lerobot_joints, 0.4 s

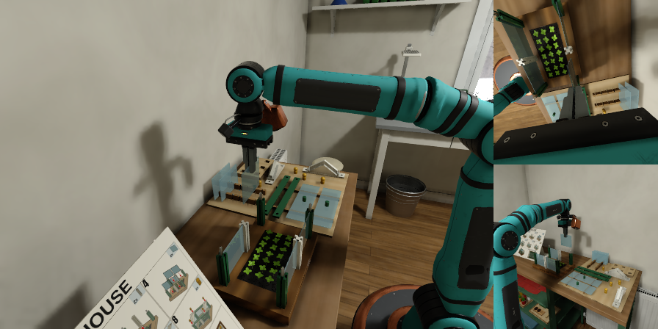R joints -8 0 84 0 96 104, 644 87 263, 0 0 -100, 100 -10 0, 2. Camera 423 697 620, 31 -83 -47, -94 -33 -4
{"j1.pos": -8.5, "j2.pos": 0.1, "j3.pos": 83.6, "j4.pos": 0.0, "j5.pos": 96.0, "j6.pos": 104.1, "grip.pos": 2}

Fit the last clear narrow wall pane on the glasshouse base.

{"j1.pos": -9.4, "j2.pos": -0.5, "j3.pos": 85.5, "j4.pos": 0.3, "j5.pos": 94.8, "j6.pos": 105.1, "grip.pos": 0}
